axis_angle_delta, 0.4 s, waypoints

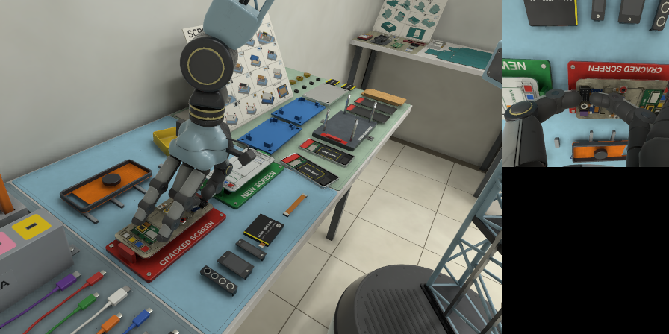R 758 28 842, 4 5 -100, 63 77 6, 12, tips 0 -18 158, 30 125 157, 0 17 160, -30 125 157. Camera 740 554 1285, -12 -82 -56, -99 7 10

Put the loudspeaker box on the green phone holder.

position: 0.0 0.0 -0.1; rotation: 0.17 -0.69 -0.71 0.2; gripper: 0.4; thumb: 0.0 0.5 0.0; index: 0.0 0.0 0.0; middle: 0.0 -0.5 0.0; ring: 0.0 0.1 0.0
